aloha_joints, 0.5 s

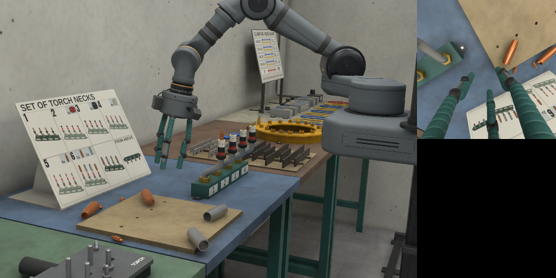R joints 44 -69 50 89 -4 37 -2, 597 103 87, 14 11 -98, -24 97 8, 60. Torso joints 887. Base. Camera -123 1424 475, 40 -89 -21, -91 -42 3
[0.765, -1.199, 0.874, 1.547, -0.074, 0.638, -0.035, 0.47, 0.887, 0.000, 0.000, 0.000]

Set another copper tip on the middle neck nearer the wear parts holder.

[0.428, -0.889, 1.055, 1.195, -0.224, 0.927, 0.057, 0.19, 0.887, 0.000, 0.000, 0.000]
